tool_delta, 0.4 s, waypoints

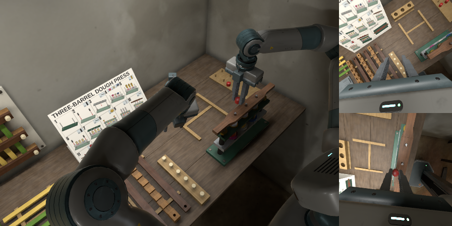R 230 728 708, 0 100 1, 67 0 -74, 23. L -31 683 548, -10 93 36, 96 0 28, 47. Base. Camera 997, -5 75 66, 100 6 0

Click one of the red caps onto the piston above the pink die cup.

R446517505499499500477 L500500500 B500500500
